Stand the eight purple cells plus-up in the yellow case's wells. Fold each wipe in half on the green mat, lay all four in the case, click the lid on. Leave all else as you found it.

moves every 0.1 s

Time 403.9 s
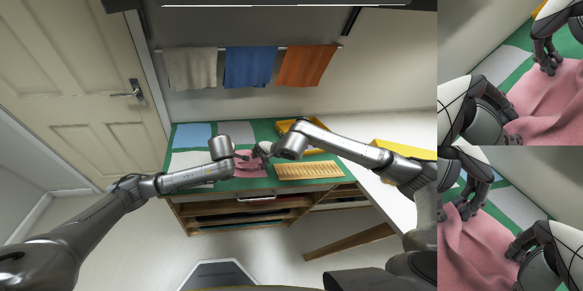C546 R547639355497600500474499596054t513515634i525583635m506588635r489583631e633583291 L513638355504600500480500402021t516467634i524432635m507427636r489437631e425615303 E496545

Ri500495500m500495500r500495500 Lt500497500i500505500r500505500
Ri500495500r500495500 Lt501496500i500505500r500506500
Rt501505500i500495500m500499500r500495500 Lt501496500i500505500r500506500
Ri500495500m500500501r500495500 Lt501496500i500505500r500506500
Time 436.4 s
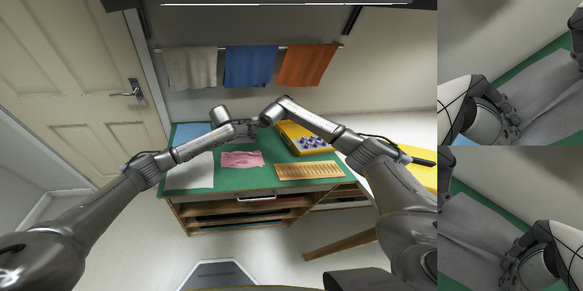C546 R545636400495600501497499600007t516538634i525562635m507561635r489563632e612583312 L506635398505600502509501400003t517459634i526441635m506439635r488440631e438601314 E496545

R499493510501500498500t499493500i500508500m500509500r500507500 L494494511501500502500t499508500i499492500m500495500r500492500
R499495508t499491500i500509500m500511500r500509500 L495497510t498510500i499489500m500491500r500490500
Rt498490500i500510500m500511500r500510500 Lt498511500i500489500m500490500r500490500
Rt498489500i500511500m500511500r500511500 L499498499t498511500i500489500m500489500r500489500
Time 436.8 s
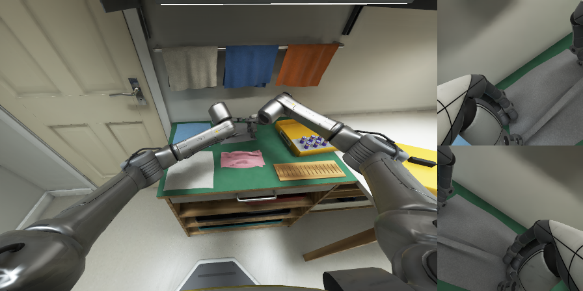C546 R545635402496600501497499600031t515527634i525574635m507575635r489575632e610582314 L504634401503600502509502400026t515471634i525428635m506428635r488428631e439599315 E496545

Rt498489499i500511500m500511500r500511500 Lt498511500i500489500m500489500r500489500
Rt498489499i500511500m500511500r500511500 Lt498511500i500489500m500489500r500489500
Rt498489500i500510500m500510500r500511500 Lt498511500i500489500m500490500r500489500
Rt499492500i500508500m500508500r500508500 Lt498510500i500490500m500490500r500489500
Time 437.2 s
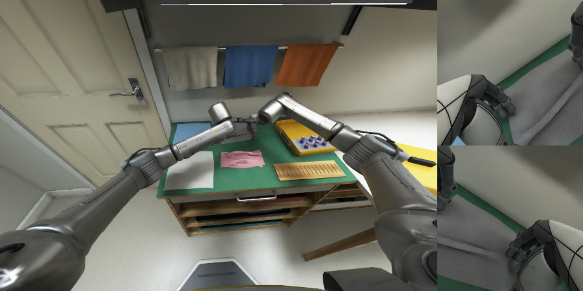C546 R545635402496600502497498600059t512513634i525588635m507588635r489589632e610582314 L504634401503600502509502400054t513485634i525414635m506414635r488413631e438599315 E496545

Rt499495500 Lt499507500i500493500m500493500
hold
hold
R499499499
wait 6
R500497503502500501500t500499500i500502500m500501500r500502500 L501499500502500500500t500502500i500498500m500498500r500499500
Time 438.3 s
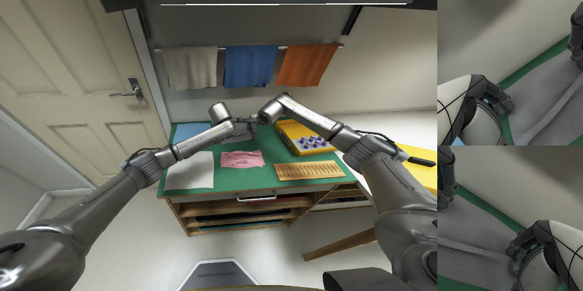C546 R545635402496600502497498600065t512510634i525591635m507592635r489592632e610582314 L504634401503600502509502400065t512490634i525409635m506409635r488408631e438599315 E496545

R501494508503501501500i500501500r500501500 L504498500504500500500t500501500i500499500m500499500
R502491512505501502500t499497500i500503500m500503500r500503500 L506498500505500501500t499504500i500496500m500496500r500496500
R501490514506500502500t500499500i500501500m500501500r500501500 L506499501506500501500
R501494512505500502500t500497500i500503500m500503500r500503500 L504501500
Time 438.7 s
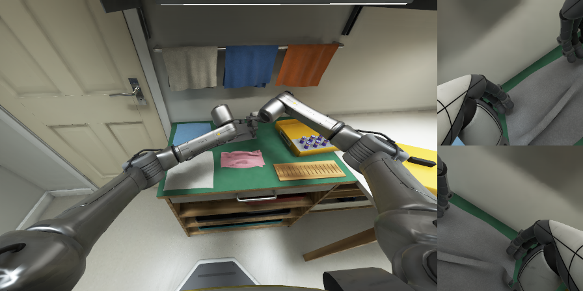C546 R546632407494600508498492600069t512508634i525594635m507594635r488594632e610581314 L506634402502600509509509401072t511493634i525405635m506405635r488404631e440600315 E496545

R500499508503500501500 L501502499502500500500
R500503504 L499502499
R500504501501500500500 L499502499
R499505500 L499502499
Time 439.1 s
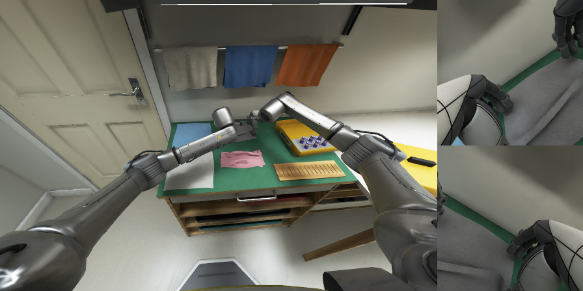C546 R546633410493599510498490599073t511506634i525596635m507596635r488596632e609582314 L507635402502599511509510401073t511494634i525404635m506404635r488404631e440601314 E496545

R499505499 L499502499
R499505499 L499503499
R499505500 L500503499
R499505500 L500502499
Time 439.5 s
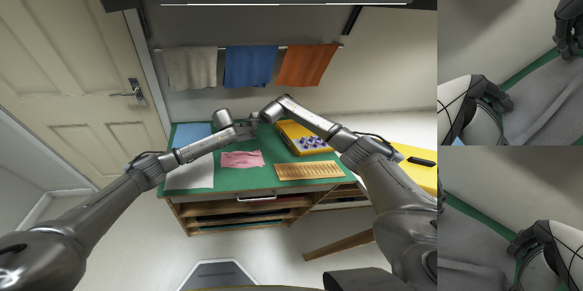C546 R546636411493599510498490599073t511506634i525596635m507596635r488596632e609583314 L507637402502599511509510401073t511494634i525404635m506404635r488404631e440601314 E496545

R499504499 L499502498
R499502499 L499501498
hold
hold
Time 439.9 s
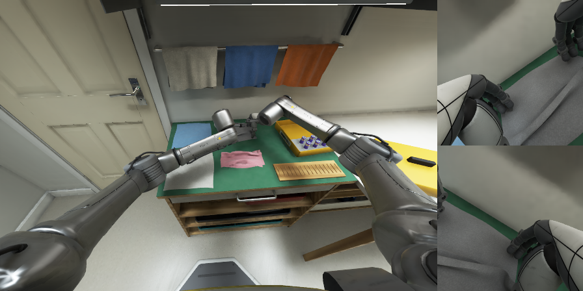C546 R546637411493599510498490599073t511506634i525596635m507596635r488596632e608584314 L507637402502599511509510401072t511493634i525404635m506404635r488404631e440602314 E496545

R499500496 L499500498
R499500493 L498500496
R499500491 L498500494
R499500490 L498500494t500503499
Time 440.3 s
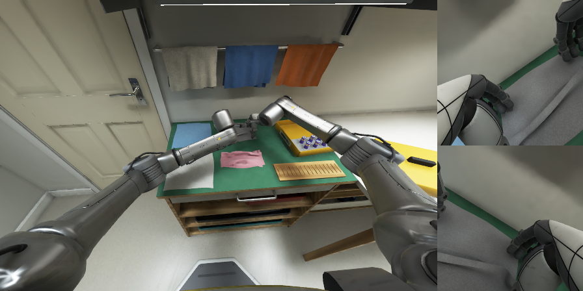C546 R546637409493599510498490599070t512509634i525596635m507596635r488596632e609584313 L507637401502599511509510401071t512492634i525404635m506404635r488404631e440602314 E496545

R499500490t499496500 L498500495
R499500491t499495500 L498500495
R499500491 L498500495t499504500
R499500491t499495500 L498500495
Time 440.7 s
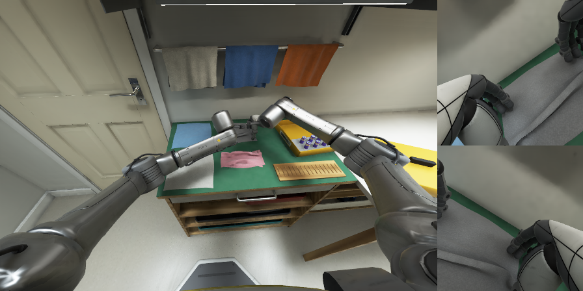C546 R546637406493599511498489599072t512508634i525596635m507596635r488596632e611584312 L507637399502599511509510401072t512492633i525404635m506404635r488404631e439603313 E496545

R499500490e501506497 L498500495
R499500490 L498500494
R499500491t499496499 L498500494t499505500
R499501491 L497500495
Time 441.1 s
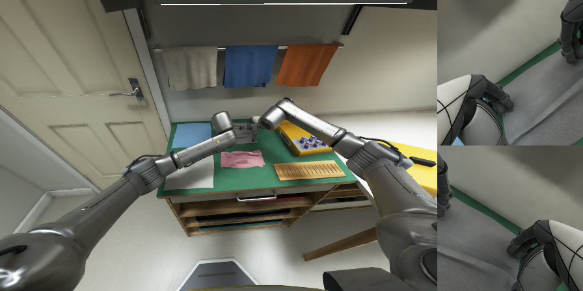C546 R546637403493599510498489599073t511506634i525596635m507596635r488596632e613585310 L506637398502599511509510401073t511493634i525404635m506404635r488404631e438604312 E496545

R499500491 L497500495e497499500
R499500490 L498500494
R499500491 L498500494
R499500491 L498500495
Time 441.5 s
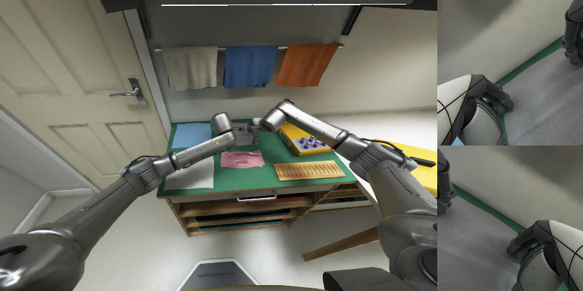C546 R546637399493599510498489599074t511506633i525596635m507596635r488596632e615585309 L506637396502599511509510401074t511495634i525404635m506404635r488404631e436605312 E496545

R499500491 L498500495
R499500491 L498500495t500502500
hold
R499500497t500497500 L499500498
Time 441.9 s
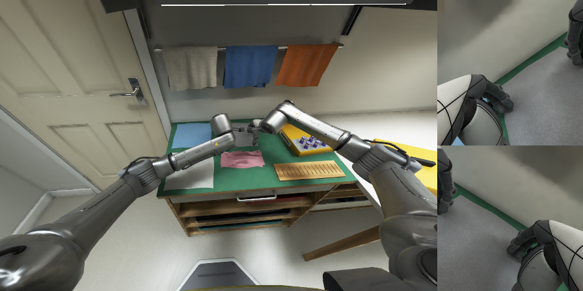C546 R546637397493599510498489599074t511506633i525596635m507596635r488596632e616585308 L505637395502599511509510401073t511494634i525404635m506404635r488404631e435605312 E496545

hold
hold
R499501499499500500500 L499501499499500500500
R499502499497500500500t500498500 L499502500498500500500
R499502499496500499500t500498501 L499502500497500499500
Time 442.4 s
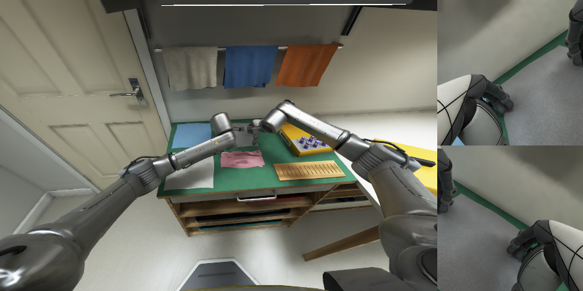C546 R546638397493599507498493600072t511507634i525596635m507596635r488596632e615585308 L505638395502600508509508401073t511494634i525404635m506404635r488404631e436605312 E496545

R498502500496500499500 L499503500496500499500
R498503500496500499500t499496500 L499503500496500499500
R499503500497500500500 L499503499497500500500
R499502499498500500500
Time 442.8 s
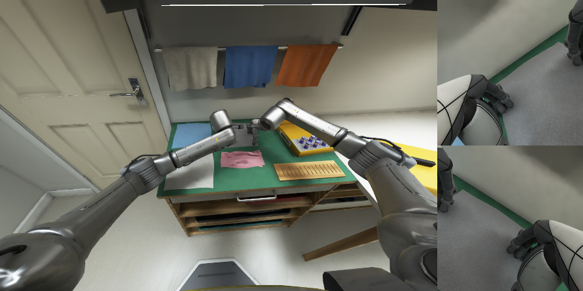C546 R546638397494600502498498600073t511507634i525596635m507596635r488596632e614584310 L505638395503600502509502400073t511493634i525404635m506404635r488404631e437604313 E496545

hold
L499501499500500500500
hold
hold
Rt500499500i500498500m500498500r500499500 Lt500501500i500502500m500502500r500502500
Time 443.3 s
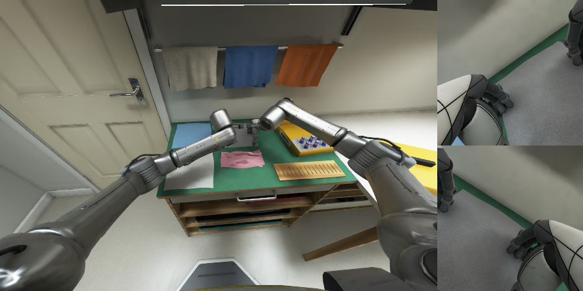C546 R546638397494600501498498600073t511506634i525596635m507596635r488596632e613584311 L505638395503600502510501400072t511493634i525404635m506404635r488404631e437604313 E496545

Ri500499500m499500500r500497500 Lt500495500i500503500r500505500
Rt500513500i500492500m500496500r500494500 Lt501482499i499510500m500505500r500506500
Rt501526498i499485500m500492500 L499501499t502471496i499516499m500508499r500505500
Rt502536495i499481499m500488499r500496500 Lt502474497m500508499r500505500
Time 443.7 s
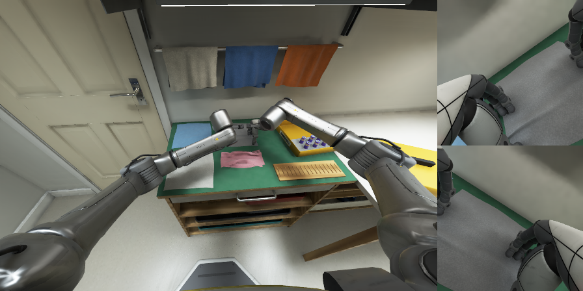C546 R546638397494600501498499600052t513519634i524583635m507590635r488591632e613584311 L505639395503600502509502400042t515473632i524418635m506411634r488410631e437604313 E496545

R499502500t502528495i499486498m500489499r500495500 Lt500486498i500509499m500509500r500507500
Rt500512497i500490498m500488499r500492500 Lt499499500m500509500r500509500
Rt497482503i501507501m500495501r500494500 Lt497518503i501492501m500501501r501500500
Ri501509502m500495501 Lt497515502i501494501m500503501r501500500
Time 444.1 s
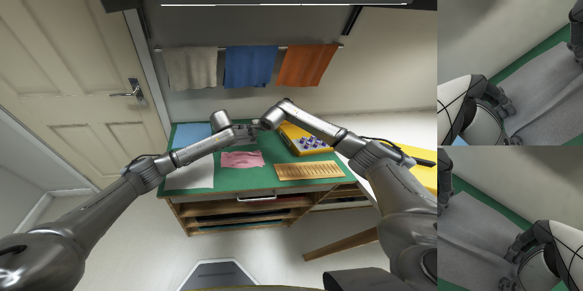C546 R546638397494600502498498600035t515529633i524577635m507584635r489583632e614584310 L505638395503600503509502400040t515473633i525418635m506416635r489416631e437604313 E496545

Rt497482502i501511501m500500501r500502500 Lt498514501i500493500m500498501r500496500
Rt498485501i500509500m500504501r500506500 Lt497516501i500493500m500494501r500494500
Rt497484500i500508500m500507500r500508500 Lt497515500m500493500
Rt498485500m500508500 Lt498515500m501492500r500496500
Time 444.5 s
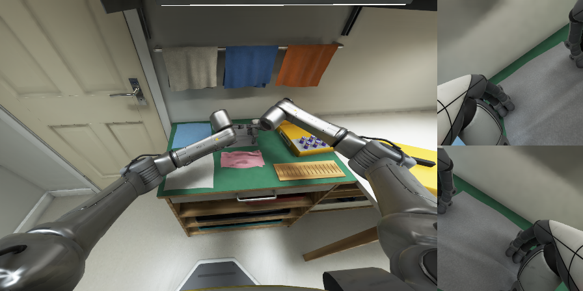C546 R546638397494600502498498600056t513515634i525589635m507587635r488590632e614584310 L505638395503600502509502400059t513486634i525411635m506411636r489410631e437604313 E496545

Rt498487500m500508500 Lt498512500
Rt498489500m499506501 Lt498510500m500496500
Lm500499500
Rt500499500i500498500m500501500r500499500 Lt500502500i500502500m500501500r500502500
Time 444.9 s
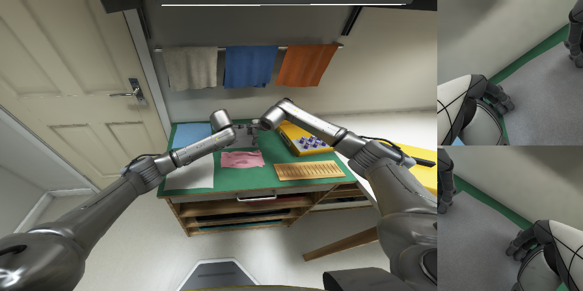C546 R546638397494600502498498600067t511507634i525590635m506591635r488591632e613584311 L505638395503600502510502400066t512491634i525410635m507407635r489409631e437604313 E496545

Rt500506500i500497500m500499500r500495500 Lt501497500m500505500
Rt501520499i499491500m500495500r500494500 Lt501496500
Rt502532495i499485498m500491499 Lt500499500m499500500r500501500
Rt503537492i499483497m500488498r500497500 Lt501487499i500508499m500503499r500505500
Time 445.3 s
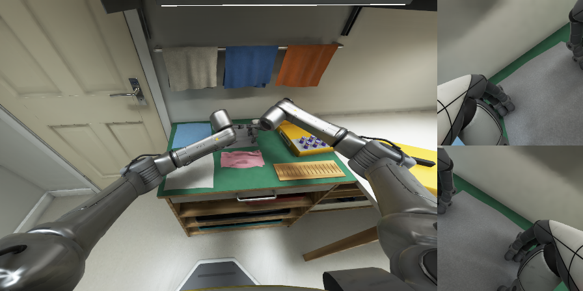C546 R546638397494600502498498600035t516531632i524576634m506587635r489585632e614584311 L505638395503600502509502400062t512490634i525412635m506410635r489412631e437604313 E496545

Rt501522495i500487498m500487499r500494500 Lt502474497i499515499m500507499r500506500
Rt496478504i501513502m500500501r500502500 Lt503467494i499517497m500509498
Rt495470506i501518503m500506502r500505500 Lt502476496i499511498m500509499r500506500
Rm500508501 Lt499496500i500505500m500508500r500508500
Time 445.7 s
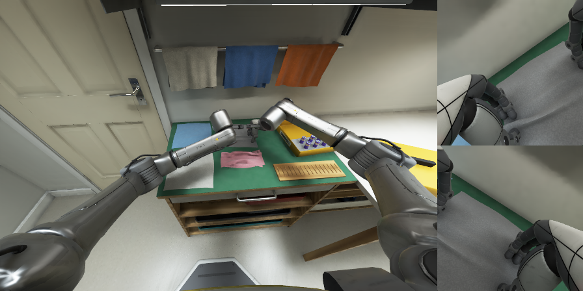C546 R546638397494600502498498600045t514524633i525585636m506584635r489587632e614584310 L505639395503600502509502400019t517460630i524431633m507420634r489420631e437604313 E496545

Rt498486501m500508501 Lt498507503i500500502r500510500
Rt498488500m500507501 Lt498508503m500504501r500508500
R499499499t498488500 L499499499t499503501i500501500m500504500r500507500
Rt498488501 Lt499500500i500502500m500505500
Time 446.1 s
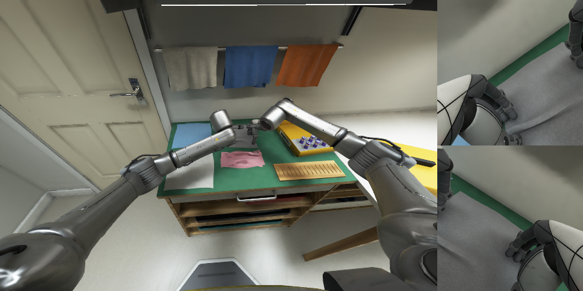C546 R546638397494600501498498600060t512511634i525587636m506588635r489588632e613584310 L505639395503600502509502400023t516467633i524431634m507424635r489430631e437604313 E496545

Lt499499500i500503500r500503500
Rt500502500 Lt499499500m500503500
Rt501504500 Lt499498500i500502500m500503500r500502500
Lt499500500r500502500
R500500500t501504500 Lt500495499i500504499m500504500r500502500
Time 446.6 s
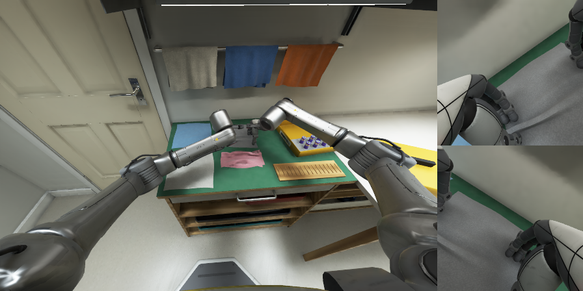C546 R546638397494600501498498600060t512511634i525587636m506589635r489588632e613584310 L505639395503600502509502400019t516466633i524434635m507428635r489434631e437604313 E496545

R500502500 Lt501484495i500510497m500507498r500502500
R500503501t501504500m500502501 Lt502473490i499515495m499510497
Lt502477490i498513495m499509497r500502500
Rt501505500m500501501 Lt501482492i498512496m500506499r499503500
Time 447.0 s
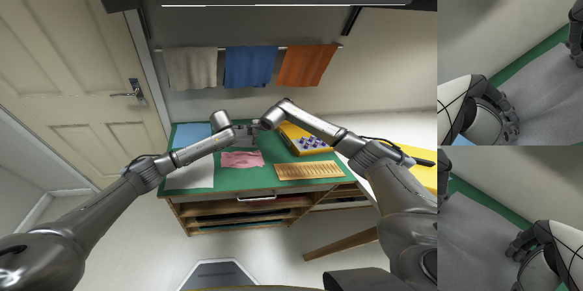C546 R546638397494600501498498600060t512511634i525587636m506589635r489588632e613584311 L505639395503600502509502400000t518454630i524440633m506438632r489436631e437604313 E496545

R500503500t501506500 Lt501481491i498514495m500504499r499504500
Lt501481491i498515494m500504499r500504500
Rt501507500 Lt501480491i498516494m500505499r500504500
Lt502479490
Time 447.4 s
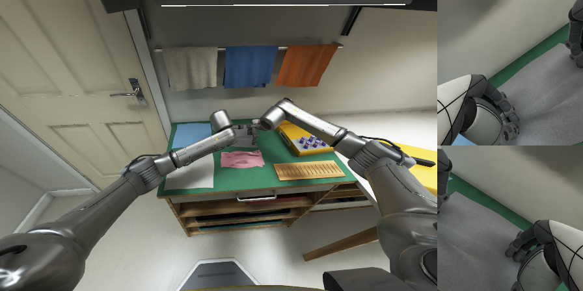C546 R546638397494600502498498600060t512512634i525587636m507588635r489588632e613584311 L505639395503600502509502400000t518453630i525440634m506441632r488441632e437604313 E496545

R500502500501500500500t501506500i500501500m500502501r500501500 Lt502479490i498517493r500502500
R500501500502500500500t501506500 Lt502478490i497518493m500505499r500502500
R500500499503500500500 Lt502479490
Rm500502500 Lt502478490m500506498r500502500
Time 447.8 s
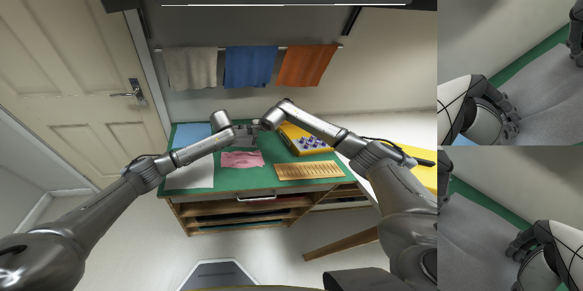C546 R546638397494600504498496600060t512512634i525588636m507590636r488589632e614584310 L505639395503600502509502400000t518453631i526441635m507441633r488443632e437604313 E496545

Rt501507500 Lt502477489i495518492m499506497r500502500
Rm500499499 Lt502477489i495519492m499507497
Rt501507499 Lt502477489
Lt502477489r500501500
Rm500499500 Lt502476488m500507497
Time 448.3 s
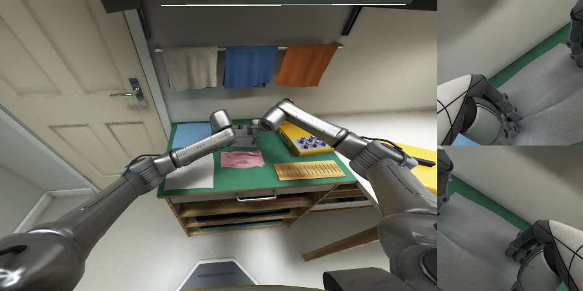C546 R546638397494600504498496600058t513515633i525588636m507589635r488589632e614584310 L505639395503600502509502400000t518452631i528441635m506442634r488445632e437604313 E496545

Lt502476488r500501500
Rt500502500i500497499m500497500r500497500 Lt502476488i493519491r500501500
Rt500500501i500495500m500495500r500495500 Lt502476488i493519492
Ri500495500m500495500r500495500 Lt502476488
Ri500495500m500495500r500495500 Lt502476488m500508497r500501500
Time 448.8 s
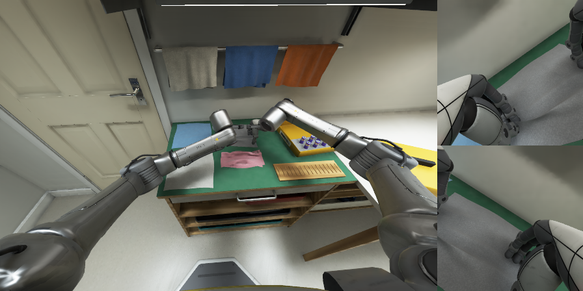C546 R546638397494600504498496600053t513514634i525584636m507584635r489584632e614584310 L505638395503600502509502400000t518452632i521439636m506443634r488446632e437604313 E496545

Ri500495500m500495500r500494500 Lt502475488i500524490
Ri500495500m500495500r500494499 Lt502475488
Ri500495500m500495500r500494499 Lt503475488
Ri500495500m500495500r500494500 Lt503475487r500501500
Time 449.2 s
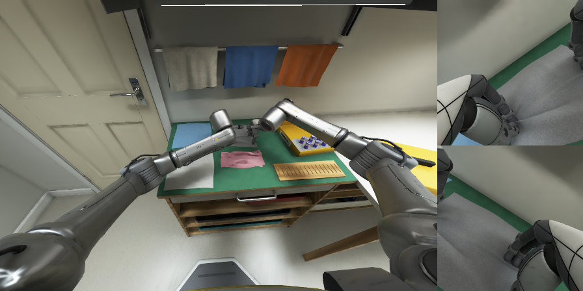C546 R546638397494600504498496600047t513514634i525577636m506578635r489577631e614584310 L505638395503600502509502400000t518452632i521439637m506444634r488447632e437604313 E496545

Ri500495500m500495500 Lt503474487
Ri500495500m500495500r500495500 Lt503474487
Ri500495500m500495500r500495500 Lt503474487
Ri500495500m500495500r500495500 Lt503474487i500525489m500507496
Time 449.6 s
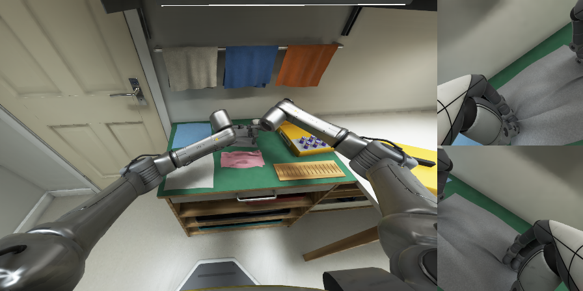C546 R546638397494600504498496600040t513515634i525571636m506571635r489570631e614584310 L505638395503600502509502400000t518452632i521439637m506444634r488448632e437604313 E496545

Ri500494500m500495500r500495500 Lt503474487
Ri500494500m500495500r500495500 Lt503475487
Ri500494500m500495500r500495500 Lt503475487
Ri500494500m500495500r500495500 Lt503475487
